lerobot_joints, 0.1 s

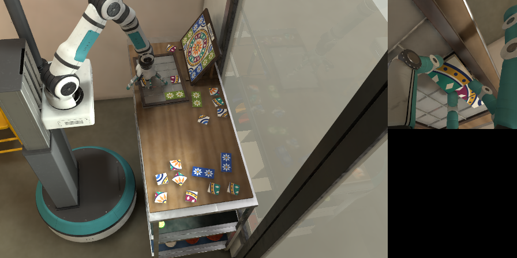R joints -32 38 121 29 18 -89, 422 268 50, -1 17 -99, -5 98 17, 53, tips 0 -35 147, 100 -32 140, 20 28 147, -20 28 146, -103 -33 138. Torso joints 745. Base. Camera 313 -1005 1539, 17 52 -83, 98 -18 9
{"j1.pos": -31.7, "j2.pos": 38.3, "j3.pos": 121.4, "j4.pos": 29.4, "j5.pos": 17.6, "j6.pos": -89.3, "grip.pos": 34, "thumb_x.pos": 0.0, "thumb_y.pos": -35.1, "thumb_z.pos": 146.8, "index_x.pos": 99.7, "index_y.pos": -32.4, "index_z.pos": 139.7, "middle_x.pos": 19.8, "middle_y.pos": 28.0, "middle_z.pos": 146.9, "ring_x.pos": -20.0, "ring_y.pos": 28.3, "ring_z.pos": 146.4, "little_x.pos": -102.5, "little_y.pos": -32.8, "little_z.pos": 138.1, "t1.pos": 744.7, "forward.pos": 0.0, "left.pos": 0.0, "turn_left.pos": 0.0}

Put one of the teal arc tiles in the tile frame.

{"j1.pos": -31.4, "j2.pos": 39.5, "j3.pos": 120.8, "j4.pos": 30.8, "j5.pos": 17.6, "j6.pos": -91.0, "grip.pos": 34, "thumb_x.pos": 0.0, "thumb_y.pos": -36.1, "thumb_z.pos": 146.8, "index_x.pos": 99.6, "index_y.pos": -32.4, "index_z.pos": 139.8, "middle_x.pos": 20.8, "middle_y.pos": 28.0, "middle_z.pos": 146.9, "ring_x.pos": -20.0, "ring_y.pos": 29.3, "ring_z.pos": 146.4, "little_x.pos": -102.5, "little_y.pos": -32.7, "little_z.pos": 138.1, "t1.pos": 744.8, "forward.pos": -0.1, "left.pos": 0.0, "turn_left.pos": 0.0}
